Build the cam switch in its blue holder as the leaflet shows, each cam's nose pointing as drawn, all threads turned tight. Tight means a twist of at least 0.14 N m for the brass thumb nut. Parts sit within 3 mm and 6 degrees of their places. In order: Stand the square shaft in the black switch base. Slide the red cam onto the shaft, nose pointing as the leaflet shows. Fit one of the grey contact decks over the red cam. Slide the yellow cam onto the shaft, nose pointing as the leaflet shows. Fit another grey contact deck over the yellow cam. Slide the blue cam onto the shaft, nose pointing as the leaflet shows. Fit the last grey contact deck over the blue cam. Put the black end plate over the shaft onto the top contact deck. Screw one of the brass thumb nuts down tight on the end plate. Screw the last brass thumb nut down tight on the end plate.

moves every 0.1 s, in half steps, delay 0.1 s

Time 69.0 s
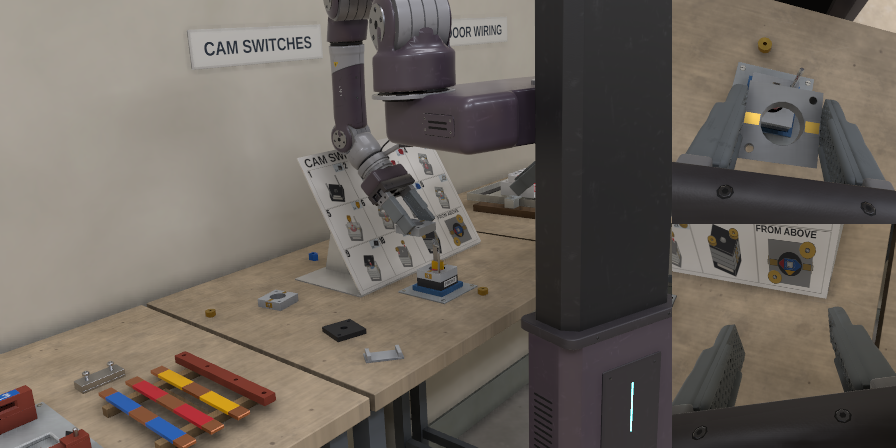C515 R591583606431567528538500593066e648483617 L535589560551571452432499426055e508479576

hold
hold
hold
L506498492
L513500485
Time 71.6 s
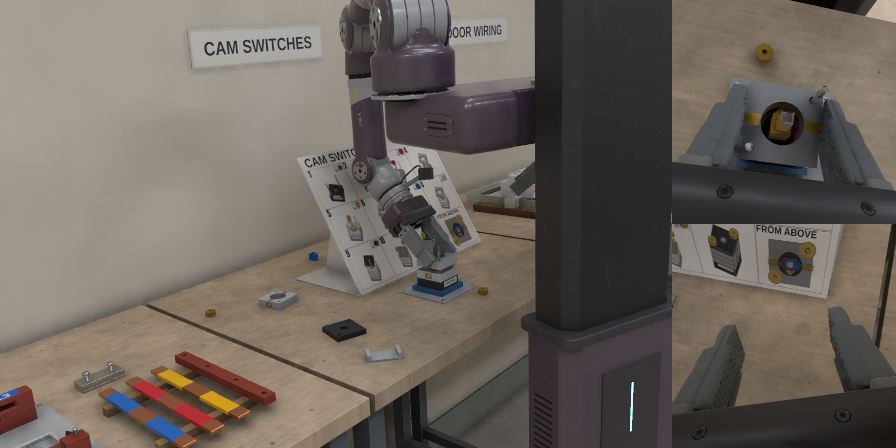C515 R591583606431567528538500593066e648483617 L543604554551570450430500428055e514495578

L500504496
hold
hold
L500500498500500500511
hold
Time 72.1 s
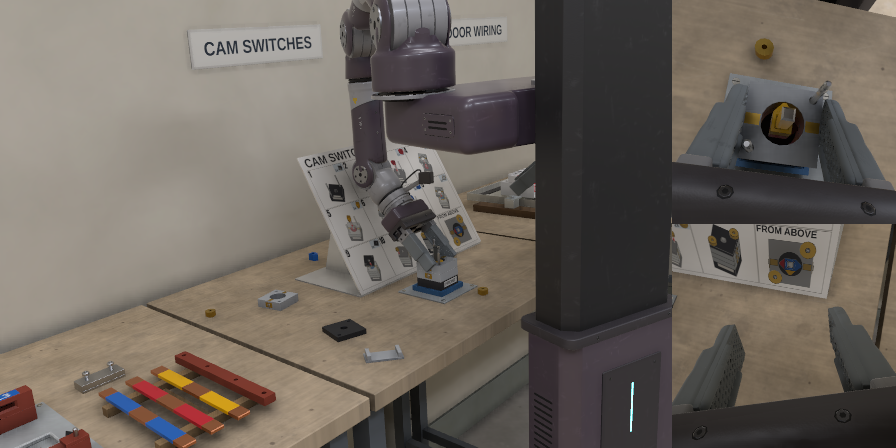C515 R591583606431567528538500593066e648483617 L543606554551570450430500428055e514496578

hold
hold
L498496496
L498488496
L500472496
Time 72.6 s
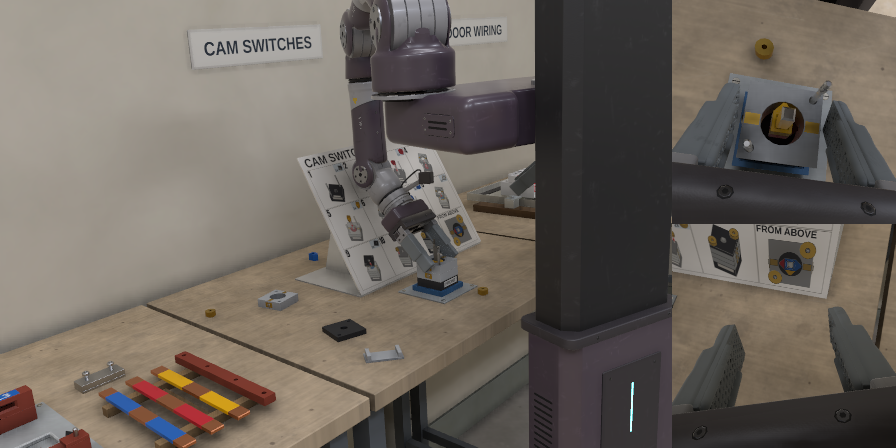C515 R591583606431567528538500593066e648483617 L543605554551570450430500428066e514496578

L500454498502500500500
L494434500504500506500
L486414505509502512500
L477404515513502519466
L466402528520504527500
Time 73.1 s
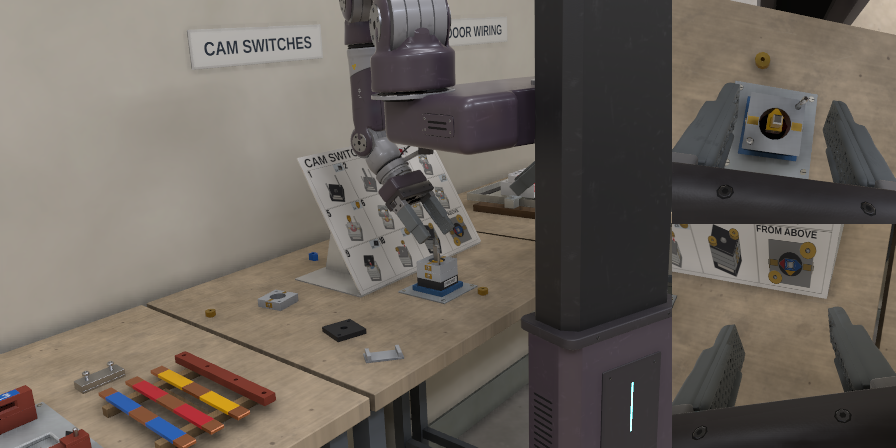C515 R591583606431567528538500593066e648483617 L541589555546576454430499429065e515480576

L454406541522506531500
L447408555524506533500
L442416567524506529500
L440424576521506525500
L437430582519504521500
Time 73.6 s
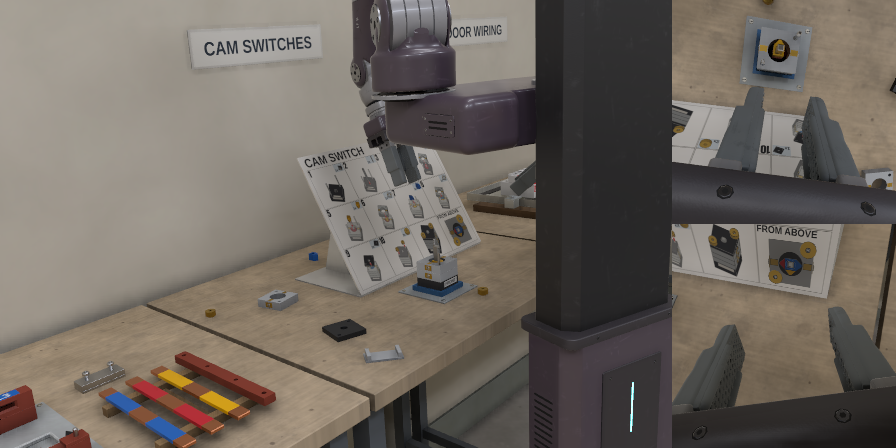C515 R591583606431567528538500593066e648483617 L528567569523593471428496431032e519449563

L437436588519504519500
L439446586517506515500
L443456581517506511500
L448464575515504509500
L454470569512504507500
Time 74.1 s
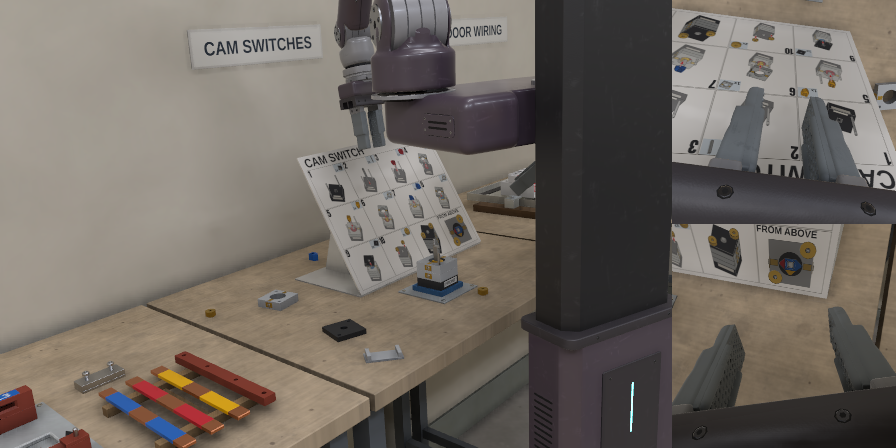C515 R591583606431567528538500593066e648483617 L513552591509598485425497433032e518440559

L456478565510504505500
L454482565510504503500
L450488571510504503500
L446494577510504503500
L441506582510504503500
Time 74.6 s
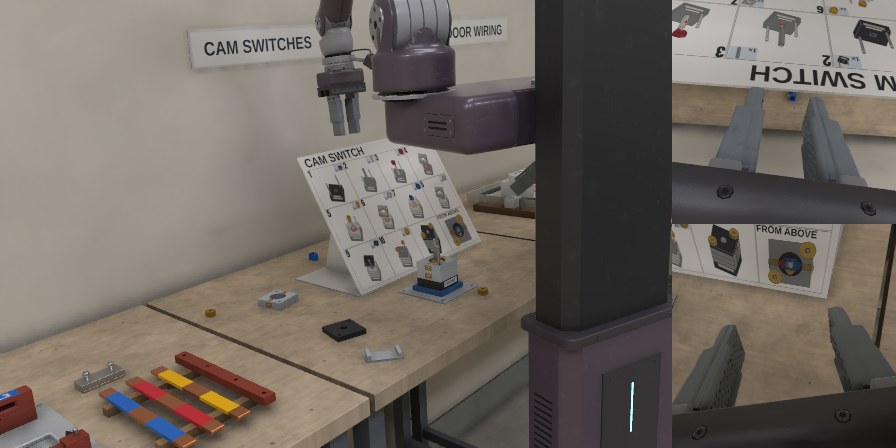C515 R591583606431567528538500593066e648483617 L501548610505600493423500436032e513443563

L437520584512506501500
L436540578512506501500
L438560566510504501500
L445580547508504502500
L455596525506504502500
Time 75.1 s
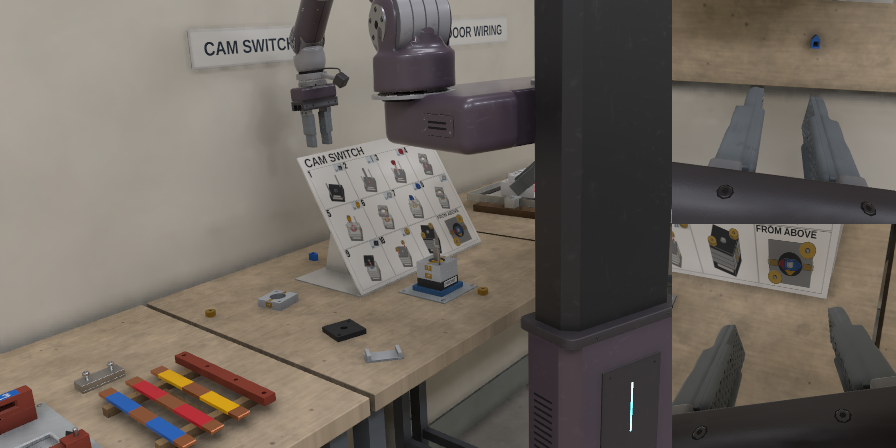C515 R591583606431567528538500593066e648483617 L485558630504600501421504439032e504458575

L466608504504504502500
L475610487502504502500
L485604475500504504500
L492596466
L496586464500502504500
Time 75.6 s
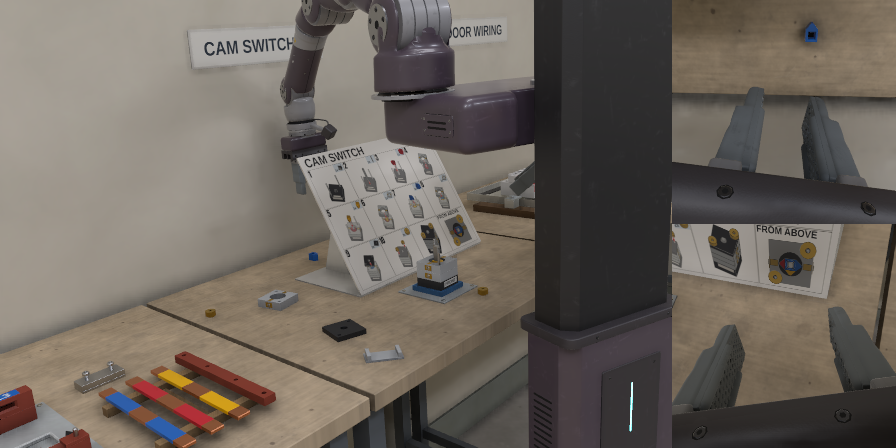C515 R591583606431567528538500593066e648483617 L478585629503600501418503442032e498479581

L498576464498502504500
L500566468
L501556474
L501540482500500502500
L499526488
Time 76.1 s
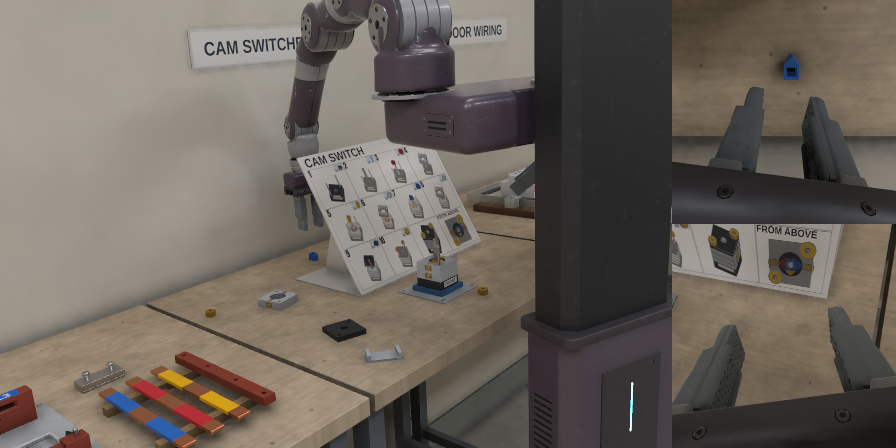C515 R591583606431567528538500593066e648483617 L477603622501600500418501443032e496491581

L500514492
L500506496
hold
hold
hold
L500508496500494500500
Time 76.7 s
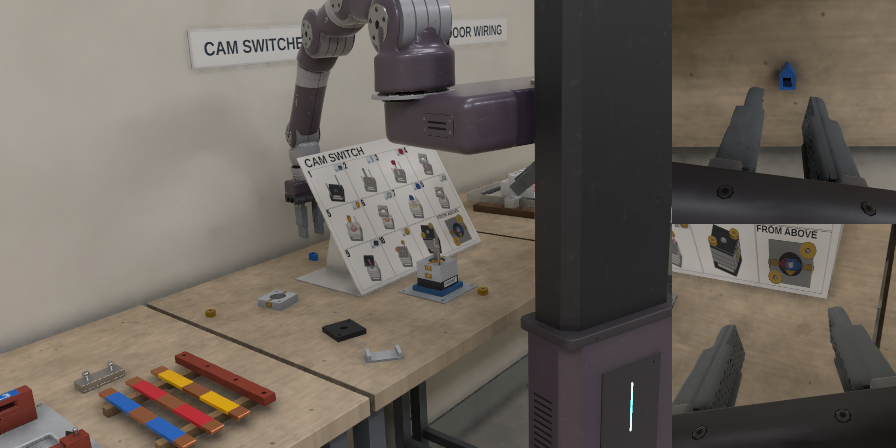C515 R591583606431567528538500593066e648483617 L478606621500600500418500443032e496494581

L500518496500488500500
L500534494500480500500
L498546494500474500500
L498548494500478500500
L500540496502486500500
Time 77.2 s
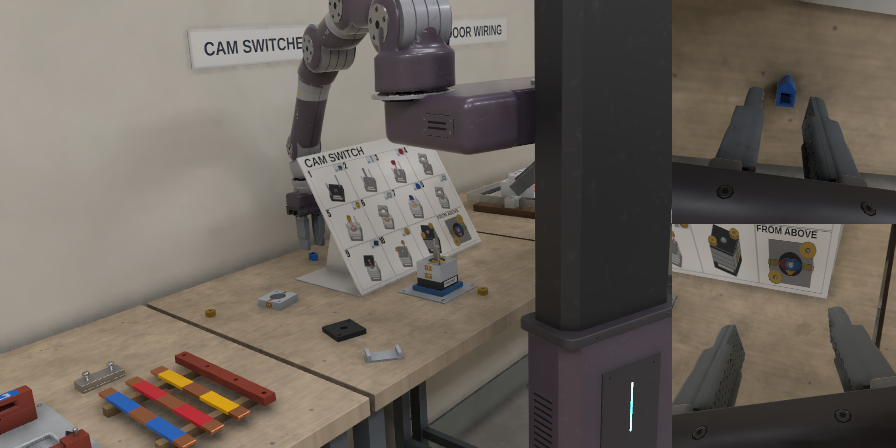C515 R591583606431567528538500593066e648483617 L477616620501600499429500430032e496504581

L500526498
L500514498
L500504498500500500500
hold
L500498498
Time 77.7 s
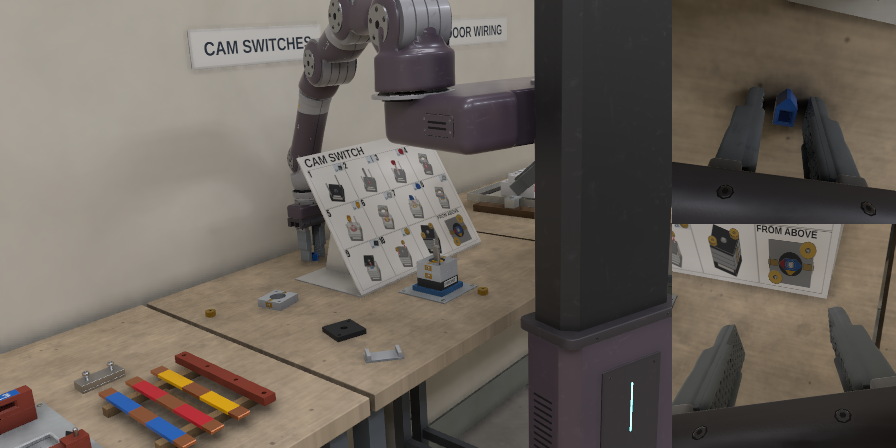C515 R591583606431567528538500593066e648483617 L477620620501600499431500428032e496508581

hold
L500498498500500500468
hold
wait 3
L500492496
L498482496
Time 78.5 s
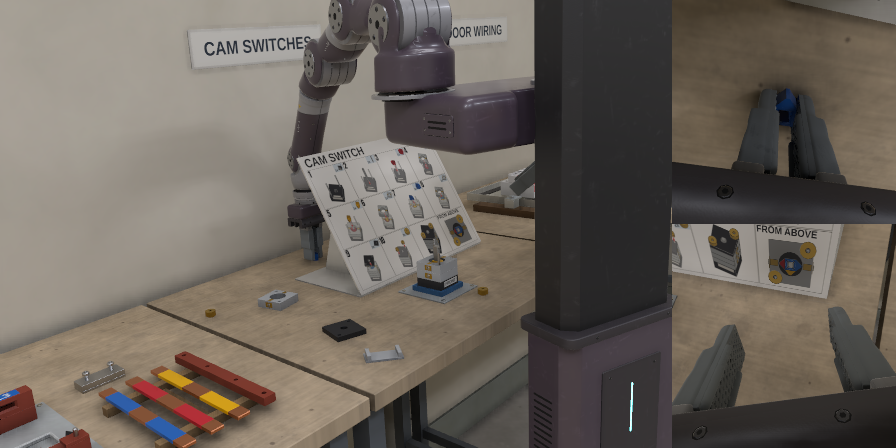C515 R591583606431567528538500593066e648483617 L477620620501600499431500428014e496508581

L490468495
L481458491
L463450484500500500500
L444448473
L425450456
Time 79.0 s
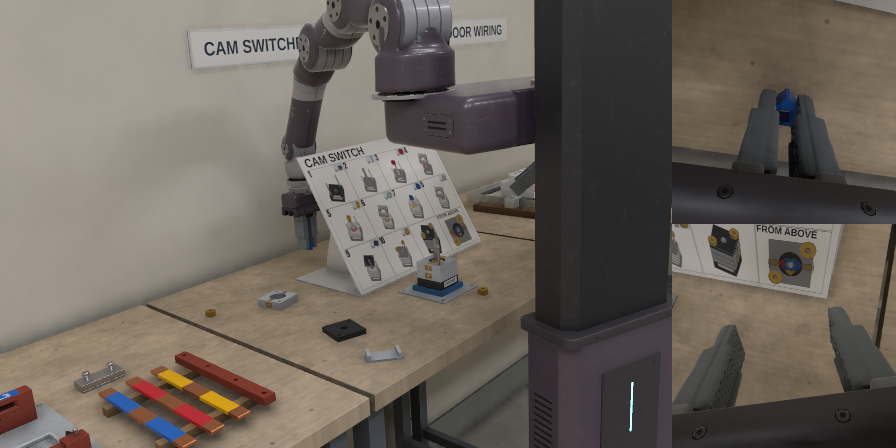C515 R591583606431567528538500593066e648483617 L473612618500600500430500428014e493499580

L414454441
L413460423
L417466411
L428472398
L442476393
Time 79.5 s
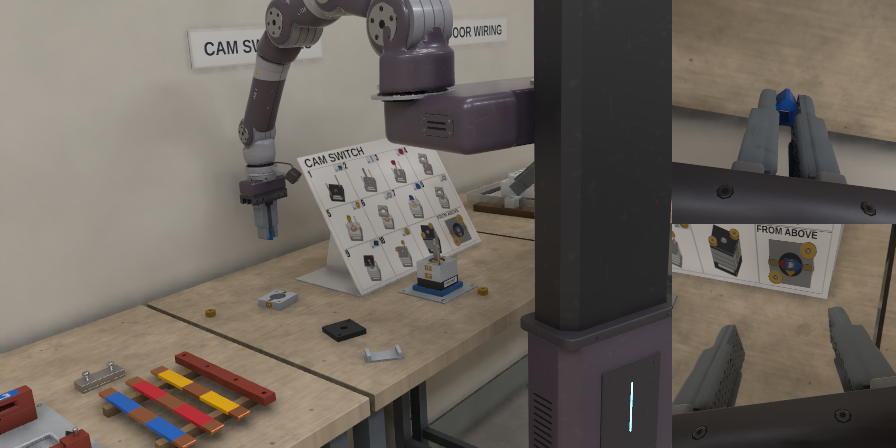C515 R591583606431567528538500593066e648483617 L453600602501600500431501428014e480487570

L456480396
L469484408
L484488431
L495492454
L499496476
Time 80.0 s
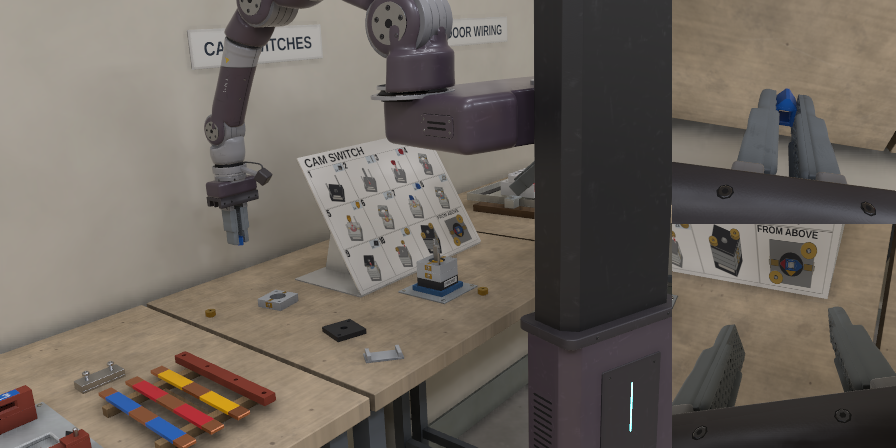C515 R591583605431567528538500593066e648483617 L442596579501600500431501428014e471479556

hold
hold
hold
B499500500
B492503500
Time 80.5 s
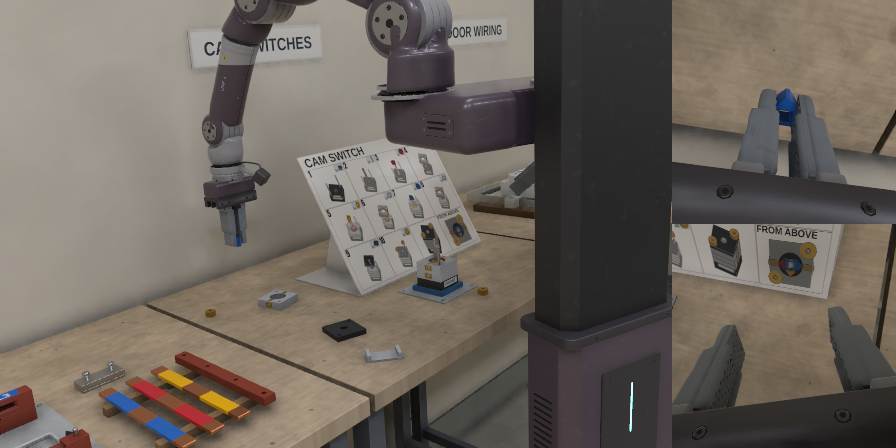C515 R591583606431567528538500593066e648483617 L442595576501600500431500428014e471478555

B479509500
B465516501
B454520501
B449522501
B449522501
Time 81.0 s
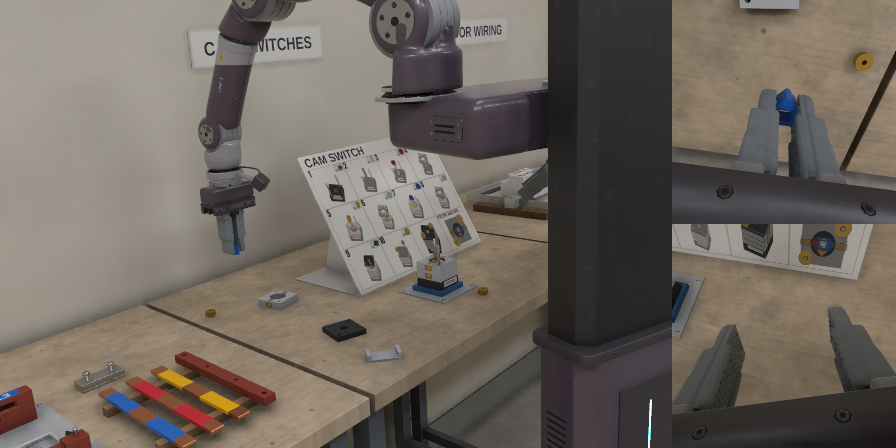C515 R592583588431567528537500593066e650483602 L443595558501600500431500428014e472477540

B455519501
B467514501
B482508501
hold
hold
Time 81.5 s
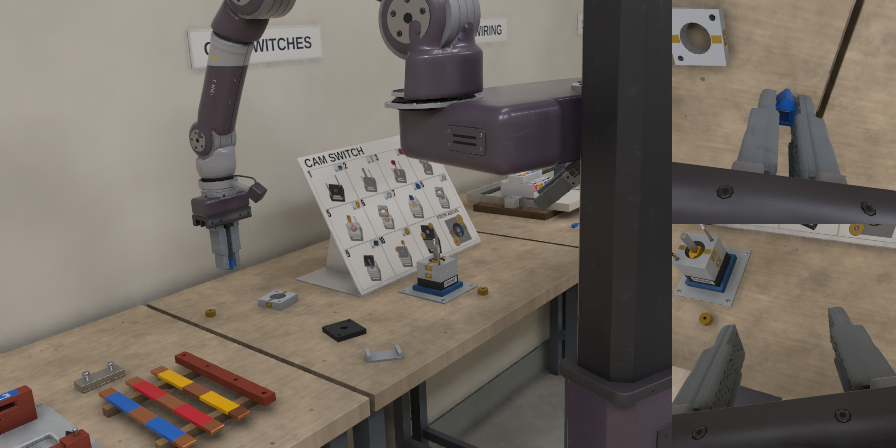C515 R593582568431567528537500593066e650483581 L444595538500600500431501428014e473478518

hold
hold
hold
hold
hold
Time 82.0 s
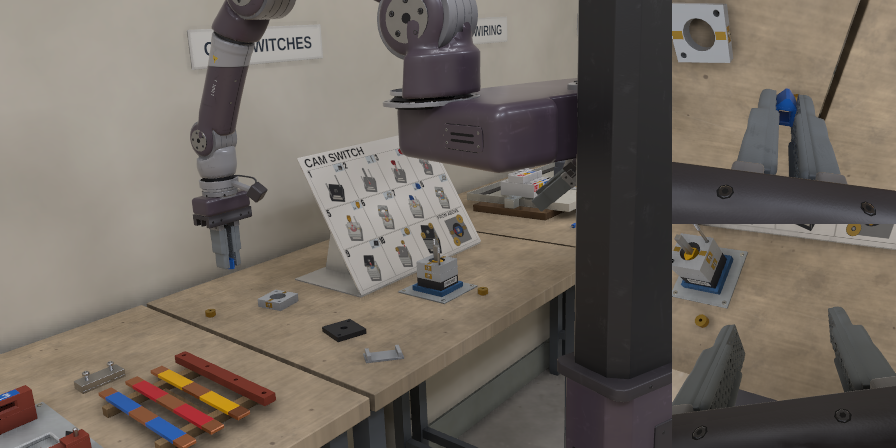C515 R593583570431567527537500593066e650483581 L444595539500600500431500428014e473478518

hold
hold
L512494501500492500500
L528488500500484500500
L552480505500472500500
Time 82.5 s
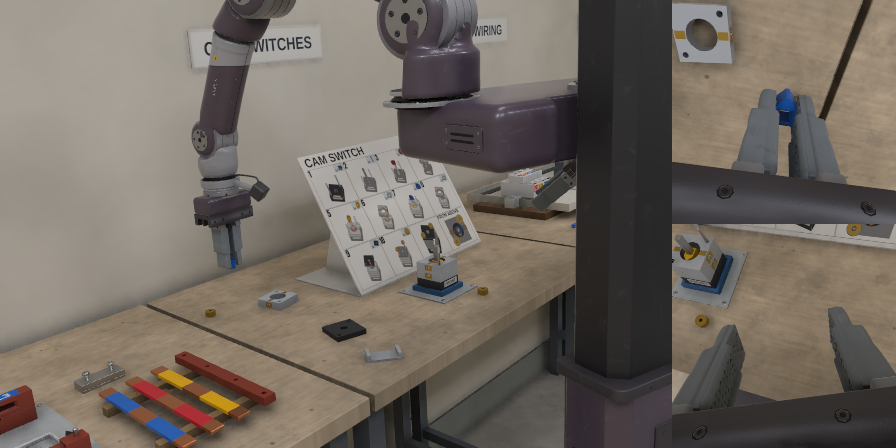C515 R593583570431567527537500593066e650483581 L445595540501600500434500425014e473477518

L573476512500462500500
L599474516500450500500
L615474519500444498500
L623478521502446498500
L627484521502448498500
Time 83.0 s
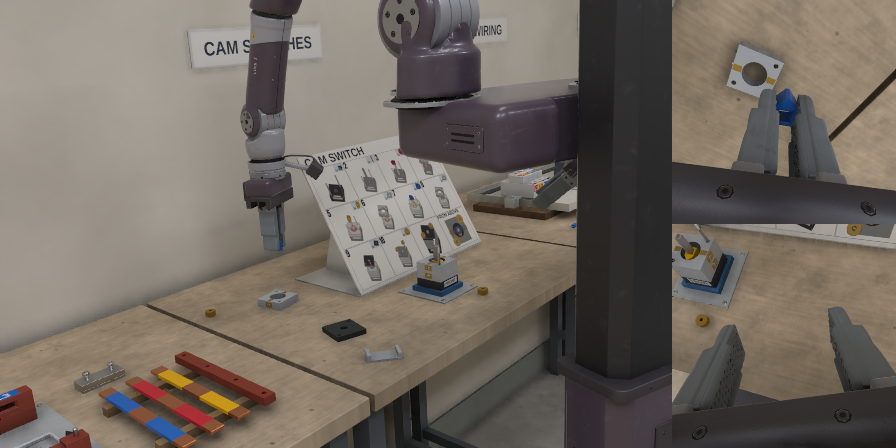C515 R593583570431567527537500593066e650483581 L468589544500600499469499405014e485468523

L629490521502448498500
L628494523500448498500
L630496523500450498500
L629498521502450498500
L629502521502448498500
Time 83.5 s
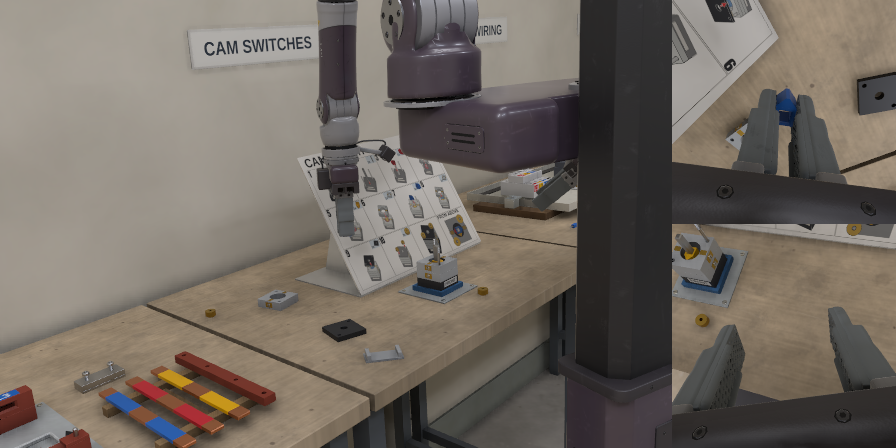C515 R593583570431567527537500593066e650483581 L501587550499600499514499401014e506462532

L629506521502446498500
L623512519502444498500
L615516517502446496500
L593518513500452496500
L571518510500462498500
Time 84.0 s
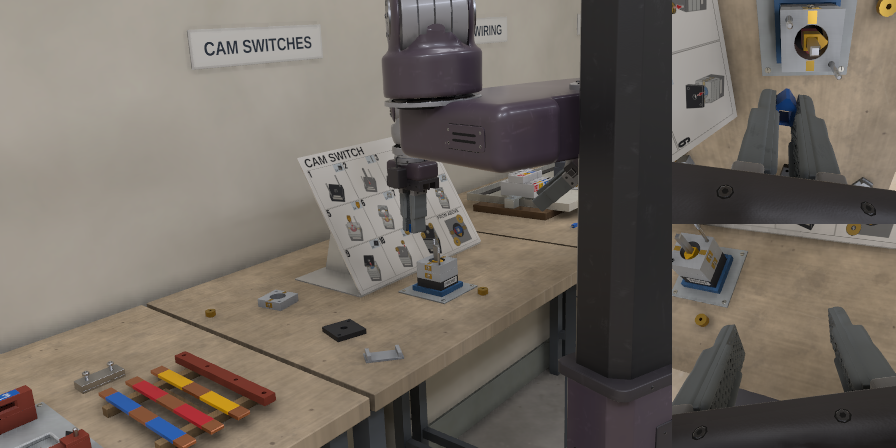C515 R593583570431567527537500593066e650483581 L532590555499600499559500419014e530464537

L545516507502474498500
L522512503502486498500
L508506500
L502502498500498500500
hold
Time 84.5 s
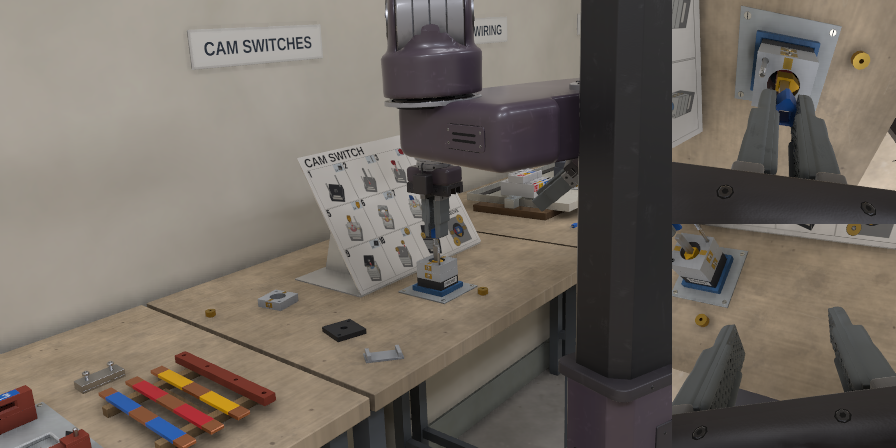C515 R593583570431567527537500593066e650483581 L540593556500600499572499430014e538468539

hold
L498500496
L498504496
L496510496
L496514496
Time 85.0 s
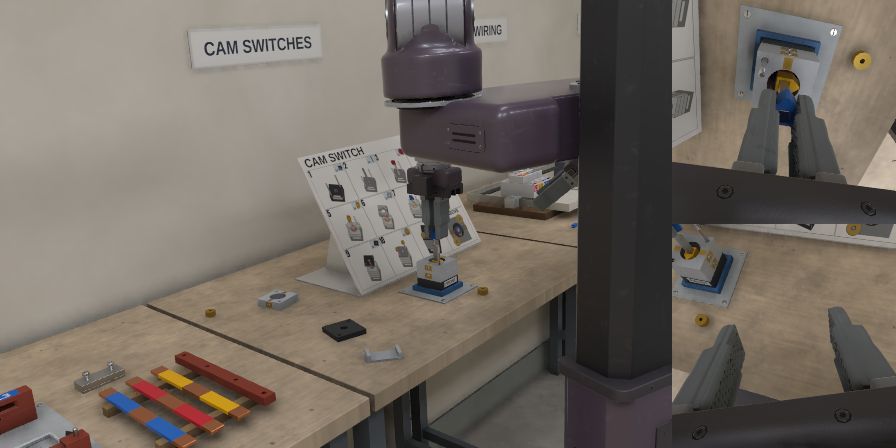C515 R593583570431567527537500593066e650483581 L540594556500600499572499430014e538469539

L498514496
L500512498
L500510498
L500508498
L500506496
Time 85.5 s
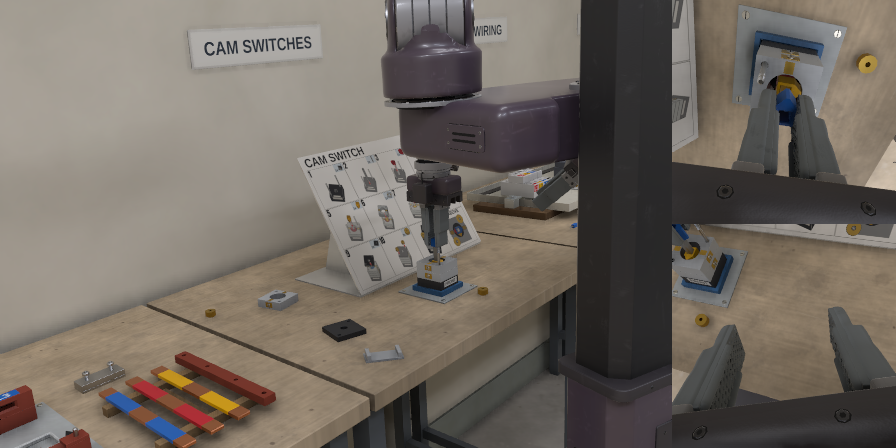C515 R593583570431567527537500593066e650483581 L540598556500600499572499430014e538472540

hold
L498500498
hold
hold
hold
L500506498
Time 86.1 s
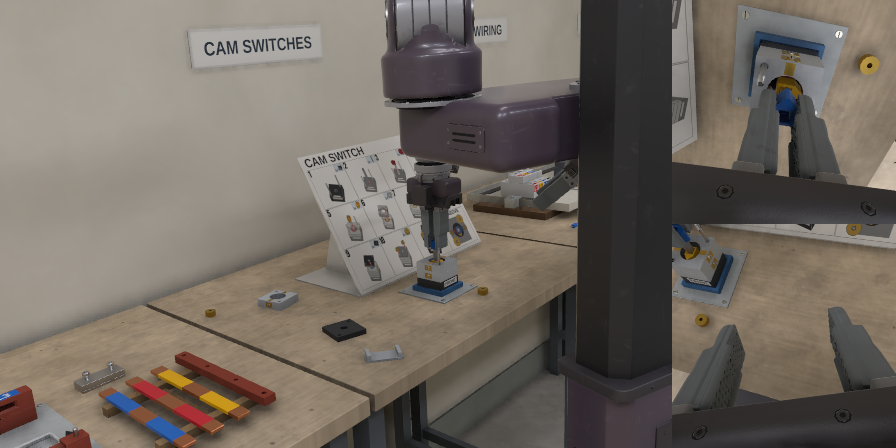C515 R593583570431567527537500593066e650483581 L540598556500600499572499430014e538473541

L500516498
L500524498
L500526496
L500518498
L498510496
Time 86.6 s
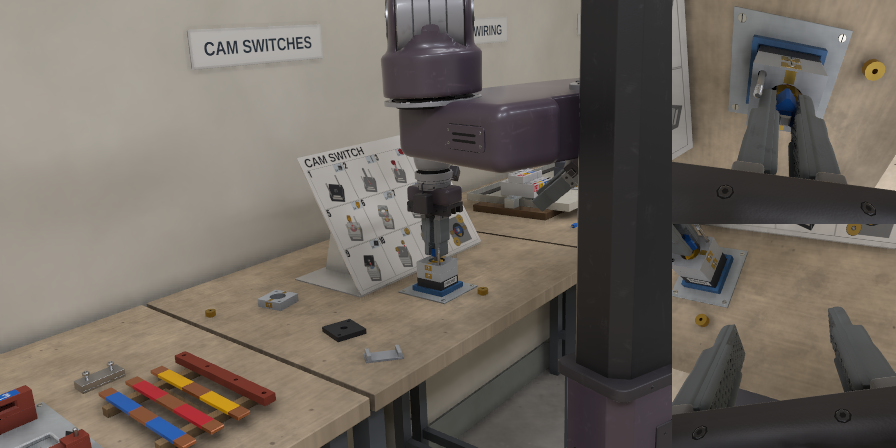C515 R593583570431567527537500593066e650483581 L540603556500600499572499430014e538477542

hold
hold
L500500498
hold
L500500498500500500510
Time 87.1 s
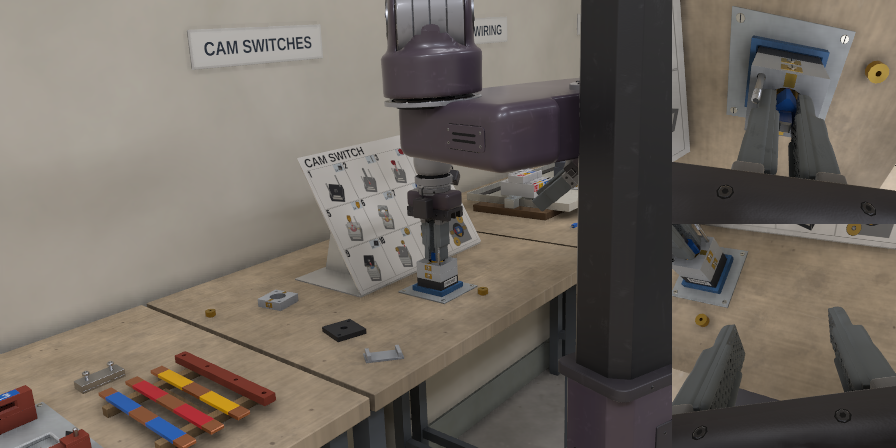C515 R593583570431567527537500593066e650483581 L540604556500600499572499430014e538478542

L500500498500500500507
L498498498
L498490496
L498480496
L496462496500500498500
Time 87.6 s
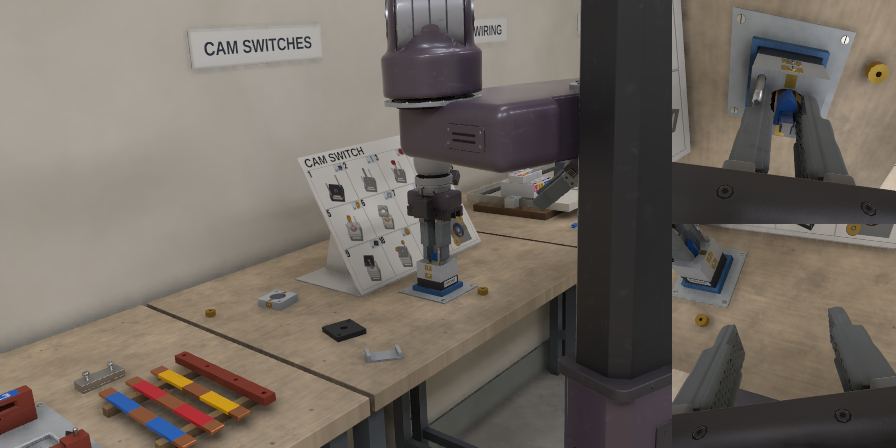C515 R593583570431567527537500593066e650483581 L540604556500600499572499430021e538478542

L486444495496500496540
L467430492492498492540
L445428489489496487540
L421438487487494481517
L401452484489492475500
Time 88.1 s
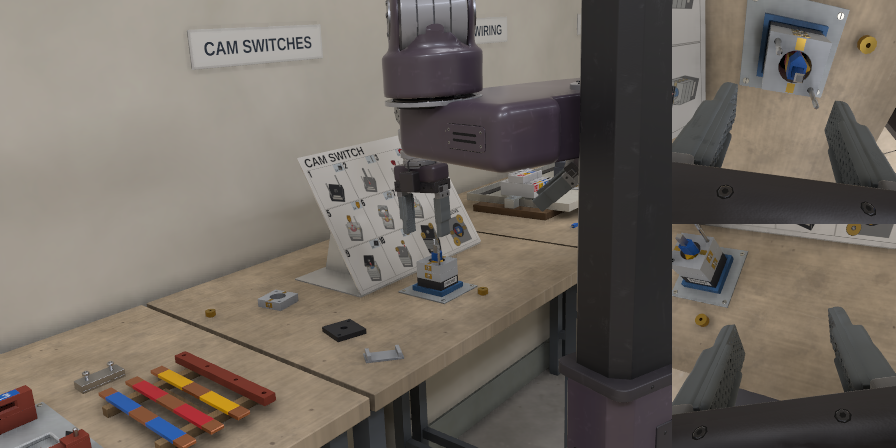C515 R593583570431567527537500593066e650483581 L532588555508600494573490432076e525463536

L393470484492492470500
L393484486498492468500
L399496488506492472500
L407502489513492475500
L409510491517492477500
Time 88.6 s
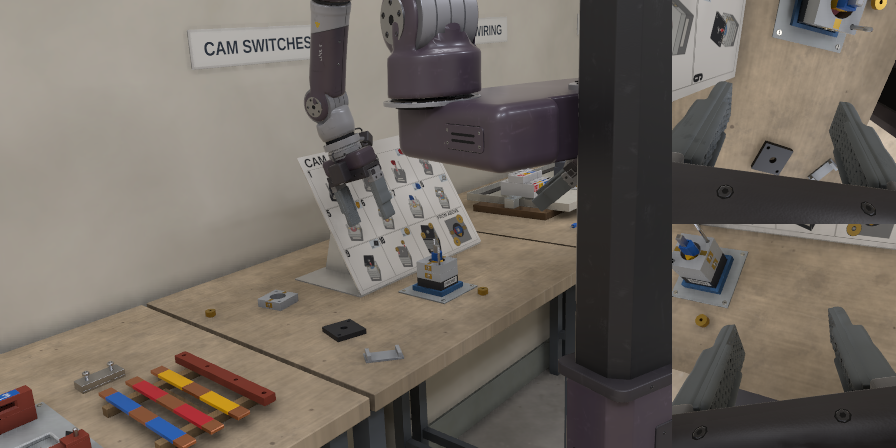C515 R593583570431567527537500593066e650483581 L508582552532594493572471437077e503464531

L409520493523492479500
L402530496533488482500
L396540496541486486500
L394552498548484491500
L400560500552482497500
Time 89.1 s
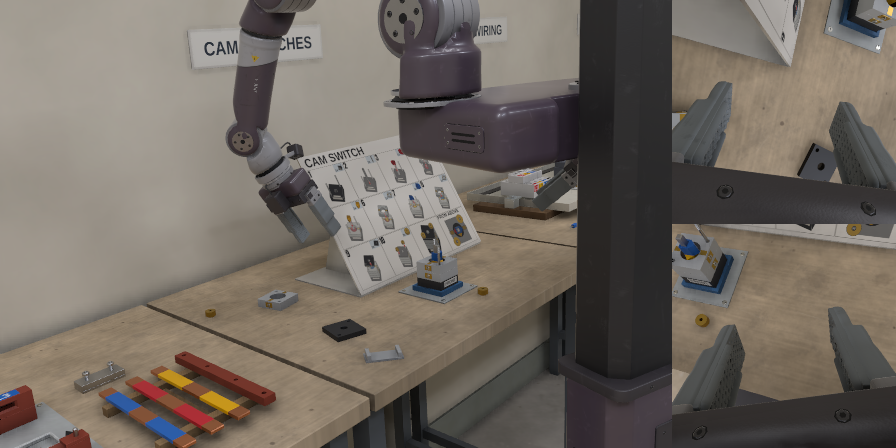C515 R593583570431567527537500593066e650483581 L483589552549585520572473436077e480478519

L416560501548482503500
L436556502539482508500
L460542502527488508500
L480528501514492505500
L494514500506496504500
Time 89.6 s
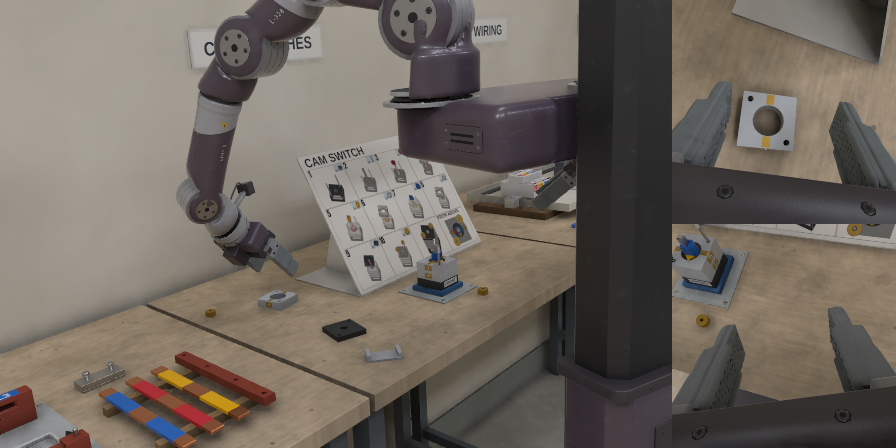C515 R593583570431567527537500593066e650483581 L464603552543571555581497441077e468500506

L500504498
hold
hold
L504508504
L506518508500498500500
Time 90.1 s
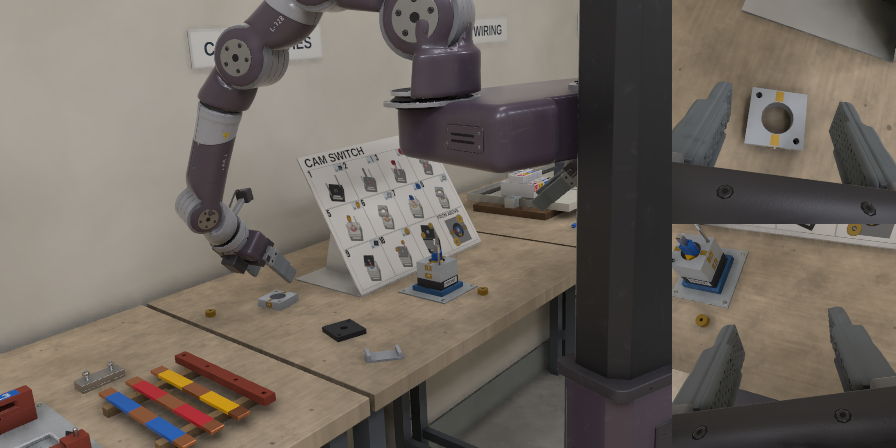C515 R593583570431567527537500593066e650483581 L463605552541570558582500442077e468503505

L509532512500496500500
L509542512500496500500
L509544510
L504538504500498500500
L502526500
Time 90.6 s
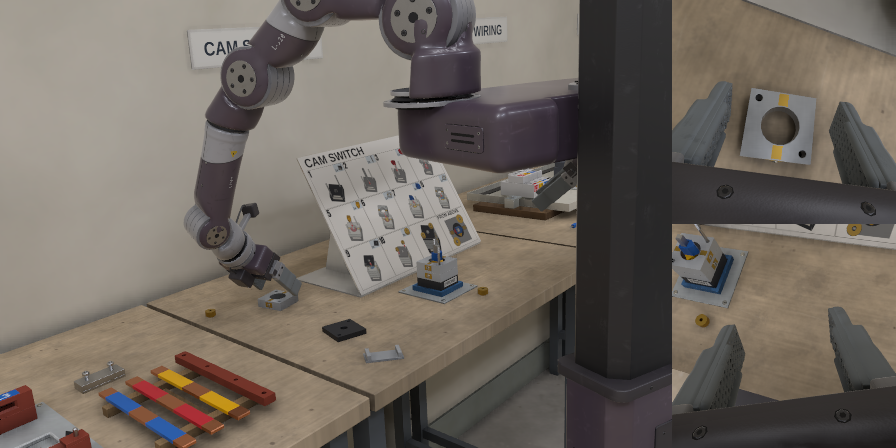C515 R593583570431567527537500593066e650483581 L464613555540570559583499444077e470511507

L500514498
hold
L500500498
hold
hold
L500498498500500500460
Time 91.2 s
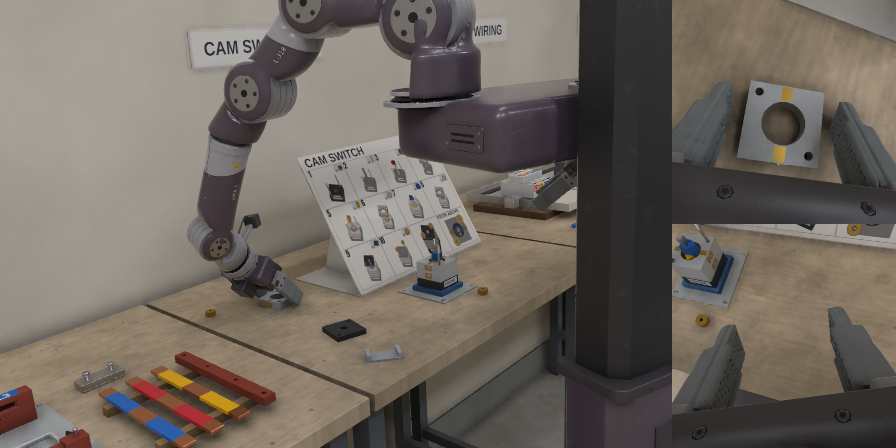C515 R593583570431567527537500593066e650483581 L465617555540570559583499445077e470515507

L502498498500500500460
L502498498500500500460
L502498500500500502490
L500498500500500502490
L500492498500500500490
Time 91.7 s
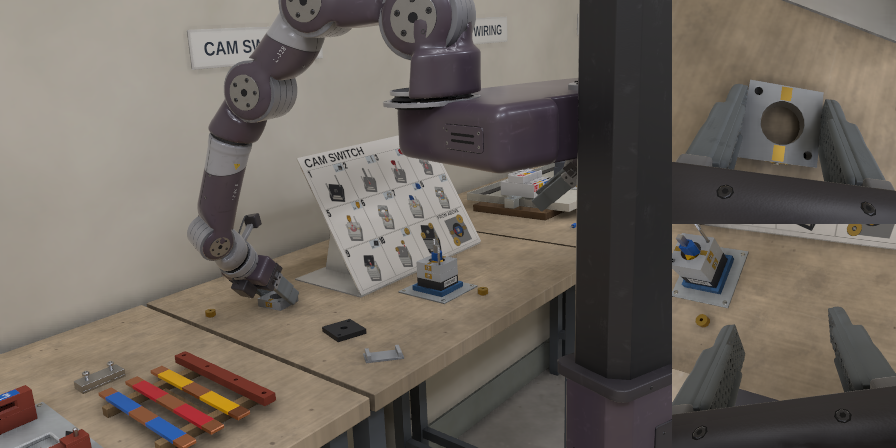C515 R593583570431567527537500593066e650483581 L465617555539571559583500445055e470515507

L502482496
L510468491
L519456487502502500500
L539446478504504498500
L556442471504506496500
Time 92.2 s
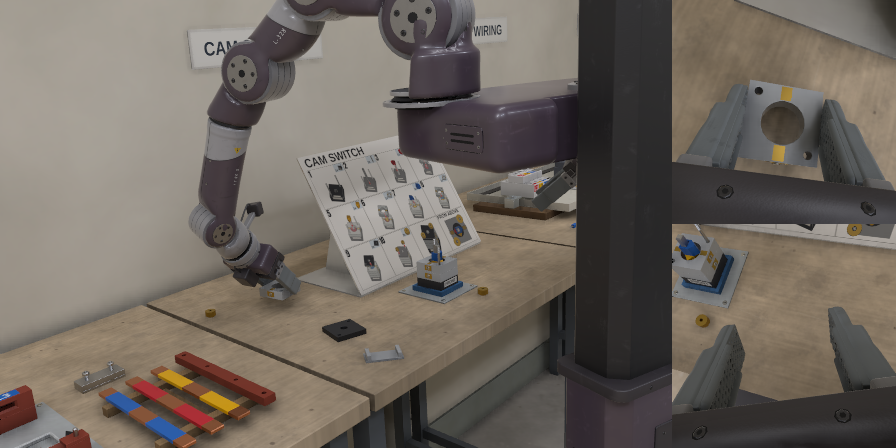C515 R593583570431567527537500593066e650483581 L467610554539571559583500444055e470508506

L576442466504508496500
L592446467504508496500
L603450472504508496500
L607456478502510496500
L611462484502510496500
